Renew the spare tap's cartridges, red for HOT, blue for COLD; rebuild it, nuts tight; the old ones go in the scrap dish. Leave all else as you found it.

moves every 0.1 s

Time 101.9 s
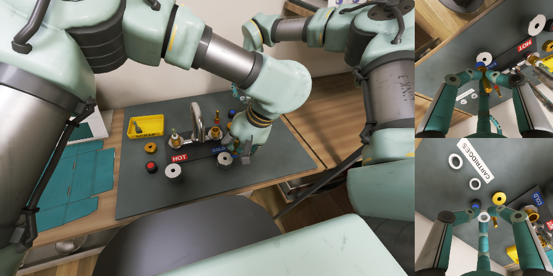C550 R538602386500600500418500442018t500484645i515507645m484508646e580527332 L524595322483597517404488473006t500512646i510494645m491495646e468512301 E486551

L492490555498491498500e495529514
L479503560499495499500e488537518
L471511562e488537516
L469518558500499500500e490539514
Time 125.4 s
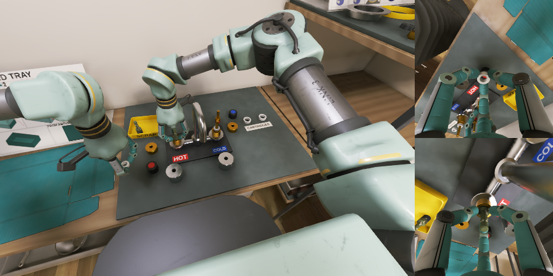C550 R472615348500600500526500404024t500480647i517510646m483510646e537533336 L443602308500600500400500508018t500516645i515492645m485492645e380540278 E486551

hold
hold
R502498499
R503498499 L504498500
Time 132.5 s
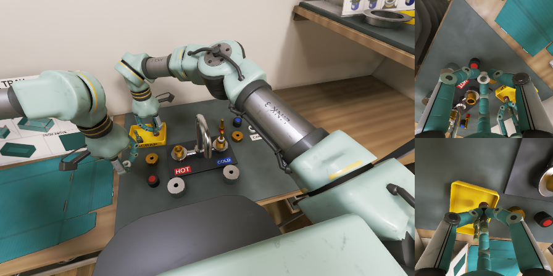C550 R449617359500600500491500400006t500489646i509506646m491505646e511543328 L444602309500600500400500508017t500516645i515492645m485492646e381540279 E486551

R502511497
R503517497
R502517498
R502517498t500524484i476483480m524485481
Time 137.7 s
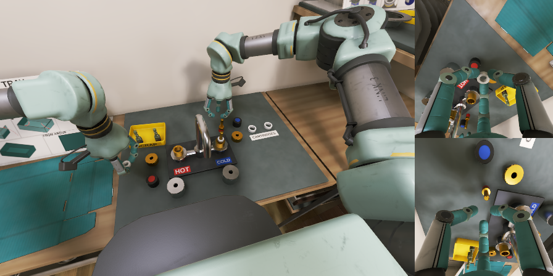C550 R514611373499600500491500400026t500479646i518511646m482510647e570531336 L443602309500600500400500508017t500516645i516492645m485492645e380540279 E486551

R519516503
R508510500
hold
hold
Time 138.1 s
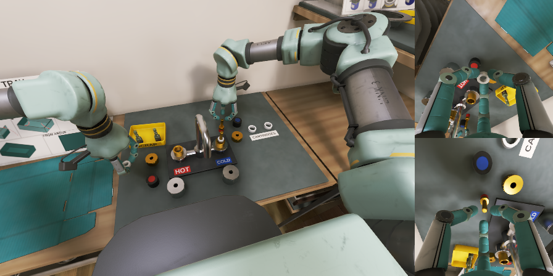C550 R517614374499600500491500400026t500479646i518511646m482510647e573533336 L443602309500600500400500508017t500516645i516492645m485492645e380540279 E486551

hold
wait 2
R500499499
R499499499 Lt501489494i488506494m510509494
hold
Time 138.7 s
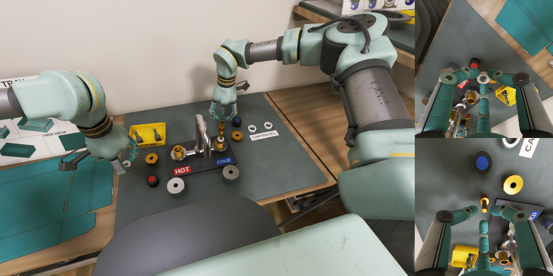C550 R517614374500600500491500400026t500479646i518511646m482510647e573533336 L443602309500600500400500508017t500516644i515491645m485492645e380540279 E486551

hold
hold
R501506497t500501500i499499500m501500500
R502515496t500503499i497498499m505498498
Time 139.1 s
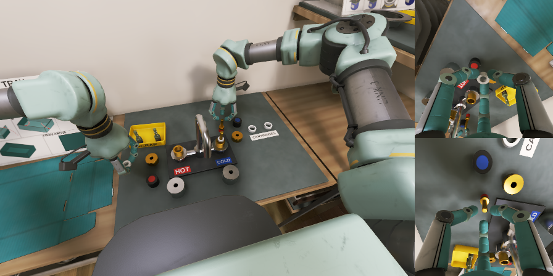C550 R517615374500600500491500400026t500479646i518511646m482510647e573533336 L443602309500600500400500508017t500516644i515491645m485492646e380540279 E486551

R503524496t500501500i499499500m501500500
R502528498 Lt501489495i489508494m512508494
R501527499
R500523499
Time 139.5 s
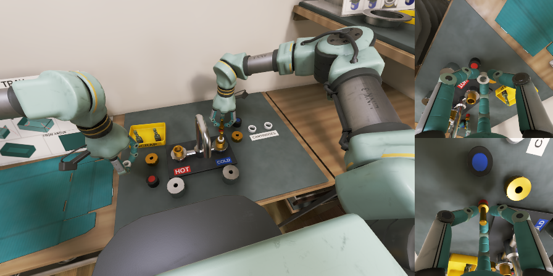C550 R518625373500600500491500400024t500480646i517510646m483510646e573539337 L443602309500600500400500508018t500516644i515491645m485492646e380540279 E486551

R500514498
hold
hold
hold
Rt500504500i497499500m503498500
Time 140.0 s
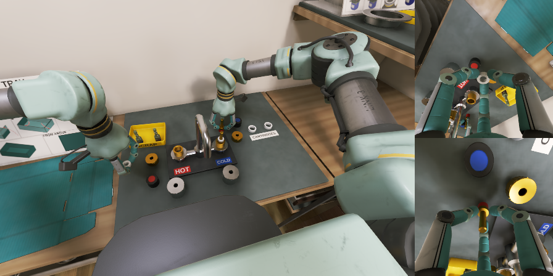C550 R518628373500600500491500400024t500480646i517510646m483510647e573541337 L443602309500600500400500508018t500516644i515491645m485492646e380540279 E486551

R500499499i497498500m504497500
Rt500504500i496498500m504497500
Rt500504500i496498500m505497500
Rt500504500i496498500m505498500 Lt501490495i489509494m513508493
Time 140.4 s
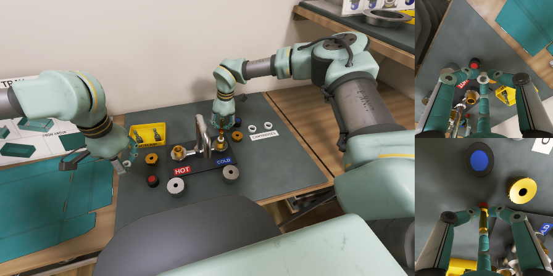C550 R518628373500600500491500400015t500485647i513508646m487507647e573541337 L443602309500600500400500508018t500516644i515491645m485492646e380540279 E486551

Rt500505500i496498500m501500500
Rt500505500i496498500
Rt500500499i496497500
Rt500504498i496497498m505497498
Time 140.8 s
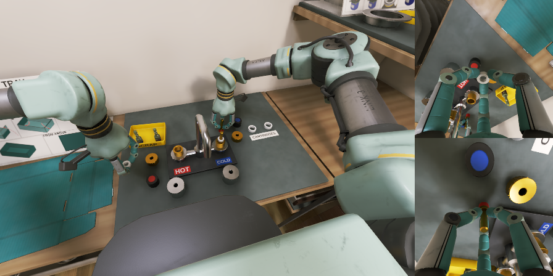C550 R517627373500600500491500400011t500487647i511507647m488507647e573541337 L443602309500600500400500508017t500516644i516492645m485492646e380540279 E486551

Rt500510495i489493493m512493493
Rt500516492i483489488m519489488
Rt500517491i480488486m521487486
R501499499m521487486
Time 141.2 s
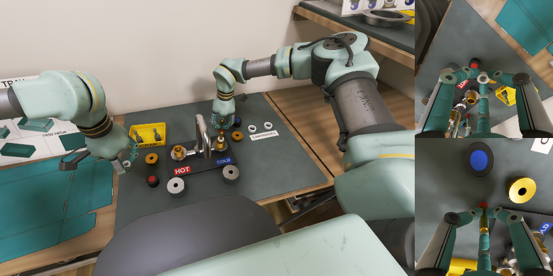C550 R517627373500600500491500400009t500489646i511507647m489507647e573541337 L443602309500600500400500508017t500516644i516492645m485492646e380540279 E486551

R500491499
R497482499501499500500
R486468499501498500500
R473459498501496500500
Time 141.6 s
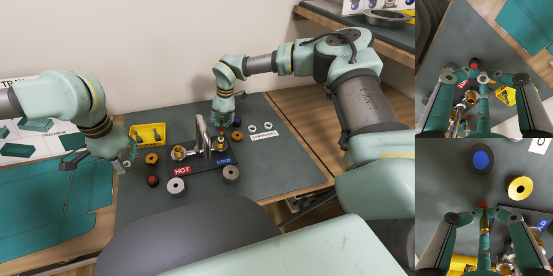C550 R516623373500600500492500400009t500489646i510507647m489507647e572539337 L443602309500600500400500508017t500516644i516492645m485492646e380540279 E486551

R459455496500494500500 Lt501490495i488507494m512509493
R451456493500493500500
R448458488500492500500
R449459482500492500500
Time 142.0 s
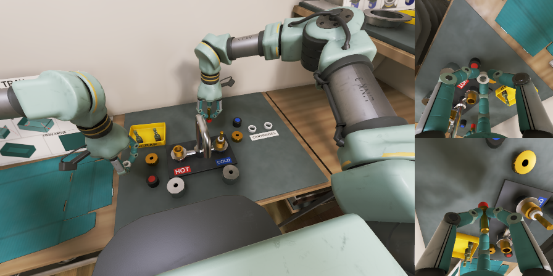C550 R502609371500600500499500400009t500489646i510507647m489507647e561531337 L443602309500600500400500508017t500516644i516492645m485492646e380540279 E486551

R454459474500492500500
R459459466500492500500
R465461458500491500500
R469465452500491501500
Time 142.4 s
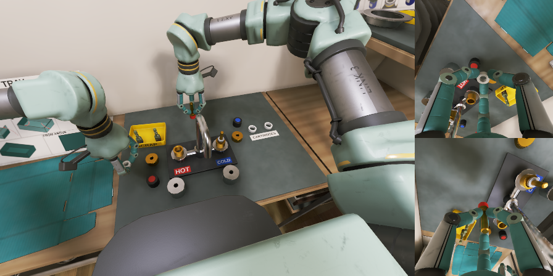C550 R488597363500600500508500400009t500489646i510507647m489507647e551522335 L443602309500600500400500508017t500516644i516492645m485492646e380540279 E486551

R474472446500491500500e485478491
R478482444500492500500e486482492
R483499447500493500500e486492496
R487516455499494500500
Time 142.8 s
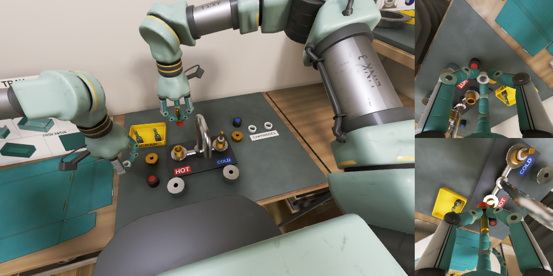C550 R478589344500600501519501402009t500489646i510507647m489507647e547515332 L443602309500600500400500508017t500516644i516492645m485492646e380540279 E486551

R492534467499494500500
R495544478499495500500
R498543488500496501500
R500534494
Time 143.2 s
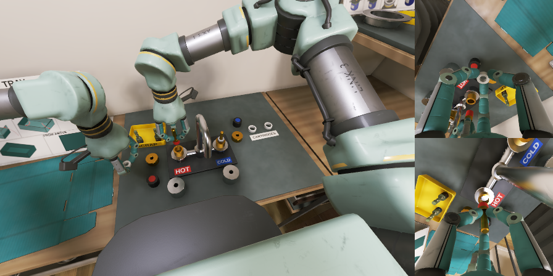C550 R476600335500600500524500403009t500489646i510507647m489507647e543522334 L443602309500600500400500508017t500516644i516492645m485492646e380540279 E486551

R501519497
hold
hold
R501499499
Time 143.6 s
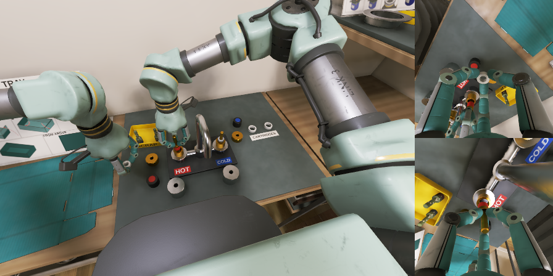C550 R476607334499600501526501403009t500489646i510507647m489507647e543525335 L443602309500600500400500508017t500516644i516492645m485492646e380540279 E486551

hold
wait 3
R502499499
hold
hold
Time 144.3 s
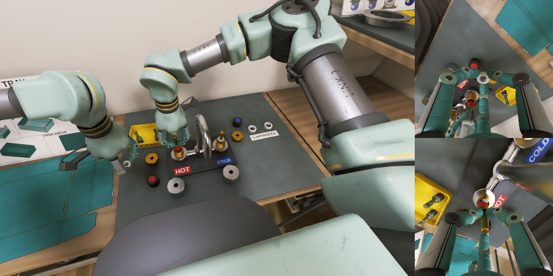C550 R476607334499600501526501403009t500489646i510507647m489507647e543525335 L443602309500600500400500508017t500516644i516492645m485492646e380540279 E486551

R502500500498500500500
R501501500495500499500
R501503501494500499500 Lt501490495i487507493m512510492
R500504501495500500500
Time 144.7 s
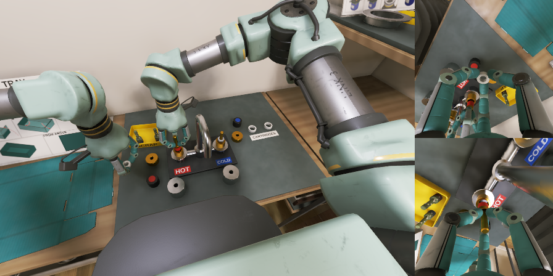C550 R476608334500600496525496403009t500489646i510507647m489507647e543527336 L443602309500600500400500508017t500516644i515491645m485492646e380540279 E486551

R501504500
R501505499
R502505498
R501506499 Lt501490495m512508493
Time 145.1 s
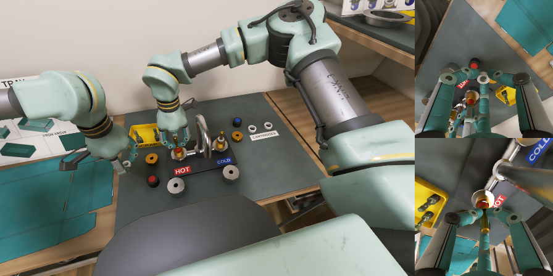C550 R476610335500600494525494403009t500489646i511507647m489507647e543528336 L443602309500600500400500508017t500516644i515491645m485493646e380540279 E486551

R500498499
R500496499
hold
hold
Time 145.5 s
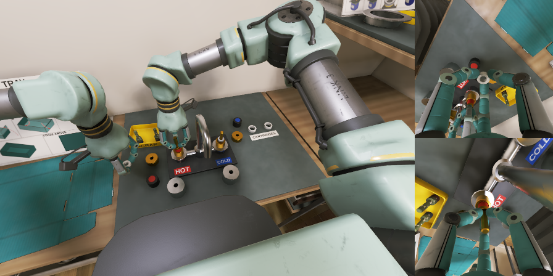C550 R476610335500600494525494403009t500489646i510507647m489507647e543529336 L443602309500600500400500508017t500516644i515491645m485492646e380540279 E486551

hold
hold
R500497499t500521487i473484479m528483478
R500499499500500500500t500525483i469481473m532480472
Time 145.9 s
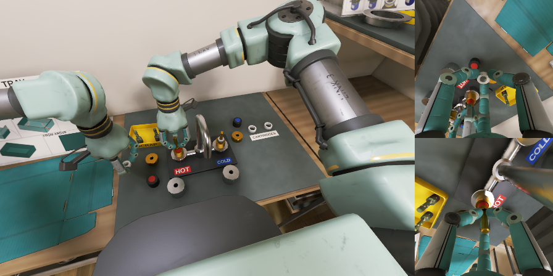C550 R476610335500600494525494403009t500489646i511507647m489508647e543528336 L443602309500600500400500508017t500516644i515491645m485492646e380540279 E486551

R500502499t500526483i469481472m533480471
R500504499 Lt501490495i488509494m513507493
R500506499i468481472
R500508499
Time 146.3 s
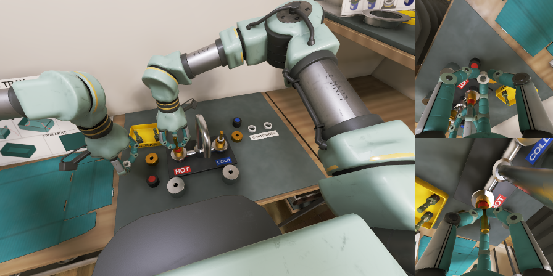C550 R475610335500600494525494403009t500489646i511507647m489508647e542529336 L443602309500600500400500508017t500516644i516492646m485491646e380540279 E486551

R501510499
R500512499
R500512499
R500512498
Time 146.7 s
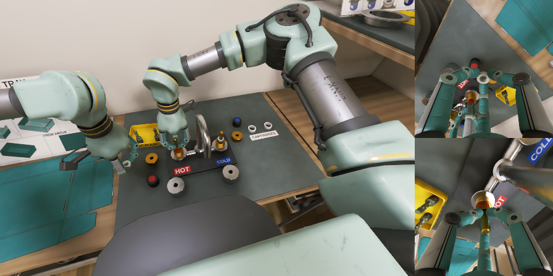C550 R475611335500600494525494403009t500490646i511507647m489508647e542530337 L443602309500600500400500508017t500516644i516492646m486491646e380541279 E486551

R501513498
R500515498
R500516498 Lt501490496i487507493m512509493
R500516498 Lt501490496
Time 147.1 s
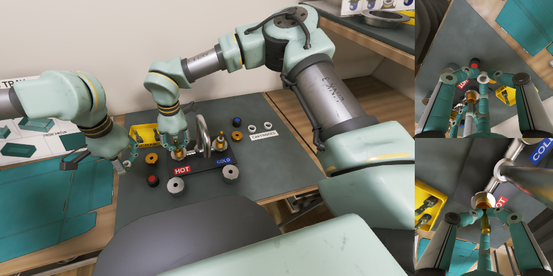C550 R475613335500600494525494403009t500490646i511507647m489508647e541531337 L443602309500600500400500508017t500516645i516492646m485491646e380541280 E486551

R500516498 Lt501490495
R500516498
R500514498
R500512498
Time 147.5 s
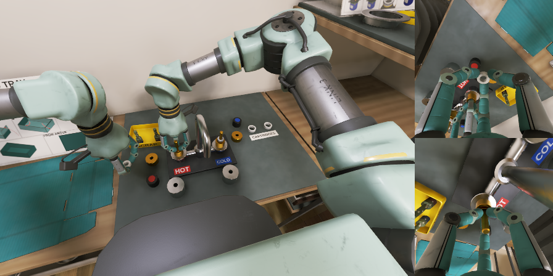C550 R475615335500600494525494403009t500490646i511507647m489508647e541532337 L443602309500600500400500508017t500516645i515492646m485492646e380541280 E486551

R500509498
R500507498
R500505498
R500503498
R500501498
hold
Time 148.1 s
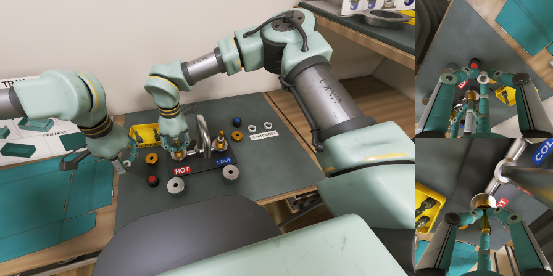C550 R475615335500600494525494403009t500490646i511507647m489508647e541532337 L443602309500600500400500508017t500516645i515492646m485492646e380540279 E486551

hold
R501498499
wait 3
Rt500525483
R500500498t500521487i473483477m528482477
R500501498t500507495i487492490m513491490
Rt500493500i503501498m497500498
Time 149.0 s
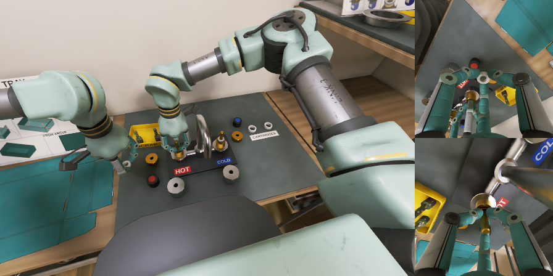C550 R476615335500600494525494403009t500490646i511507647m489508647e542532337 L443602309500600500400500508017t500516645i515492646m485492646e380540279 E486551

Rt500489501i507504500m492503500
Rt500488502i508504500m491503500
Rm493503501
Rt500498500i503501500m498501500
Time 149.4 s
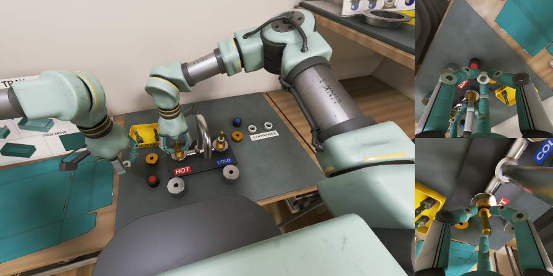C550 R476616335500600494526494403025t500479647i517510646m482510646e542532337 L443602309500600500400500508017t500516645i515492646m485492646e380540279 E486551

Rt500501500i500500501
hold
hold
R501492499
R501483499500499500500 Lt501490495i487508492m511508493
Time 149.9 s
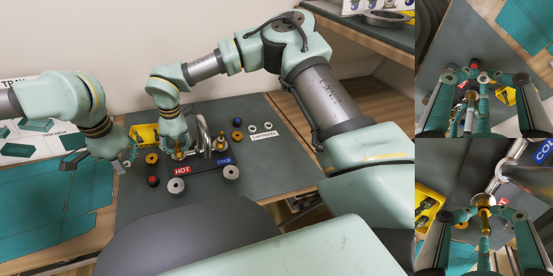C550 R476616335500600494526494404027t500479647i518510647m481511646e542532337 L443602309500600500400500508017t500516645i515492646m485492646e380540279 E486551

R501470499500498500500
R502459498500497500500
R502449501501496500500
R503442504501496501500
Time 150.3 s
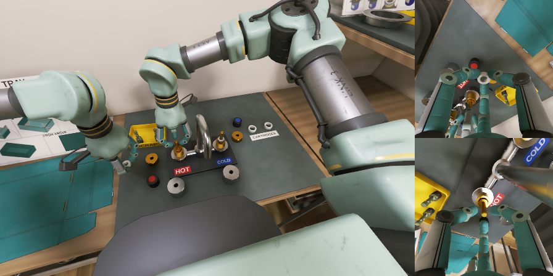C550 R476604334500600494528494404027t500479647i518510647m481511646e543525335 L443602309500600500400500508017t500516645i515492645m484492645e380540279 E486551

R506443513501495501500 L505497502
R509451522501495501500 L511495507
R514469535501494500500 L522492516
R519489546501493500500 L532489524t501489495i489508494
